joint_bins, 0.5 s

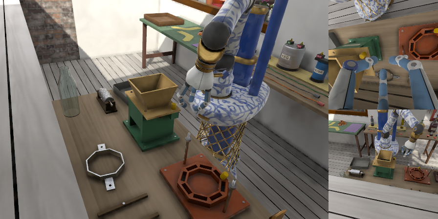R joints -38 22 -24 87 -2 79 -16, 490 110 238, -6 -21 -97, 85 50 -16, 29, tips 0 -23 146, 20 11 146, -20 11 146. Torso joints 443. Camera 1100 464 663, -66 -51 -55, -64 77 6

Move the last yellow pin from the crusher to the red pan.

135 111 111 156 125 116 169 53 128 128 128 128 128 128 128 128 128 128
